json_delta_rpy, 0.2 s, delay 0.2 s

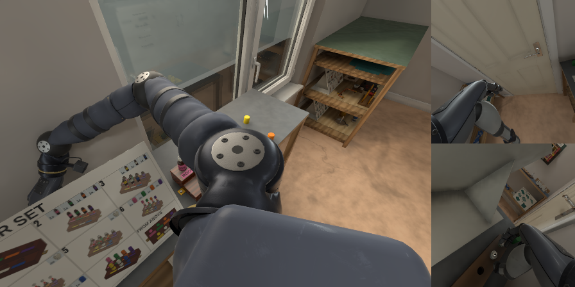R 573 -216 68, 0 0 -100, 19 98 0, 39, tips 15 20 124, 24 74 125, 6 74 125, -10 40 66, -21 39 60. L 440 320 475, 0 0 -100, -100 0 0, 96, tips 15 12 123, 21 -106 124, 4 -106 125, -13 -107 122, -28 -104 102. Base. Head -77 46. Camera 68 -79 625, 16 -68 -72, -97 -22 0

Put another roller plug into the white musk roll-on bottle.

{"right": {"position": {"x": 0.3, "y": 0.2, "z": -7.3}, "grip": 0.35, "thumb": {"thumb_x": -0.1, "thumb_y": 4.7, "thumb_z": 0.0}, "index": {"index_x": 0.0, "index_y": -4.9, "index_z": 0.0}, "middle": {"middle_x": 1.0, "middle_y": -4.1, "middle_z": 0.0}}}
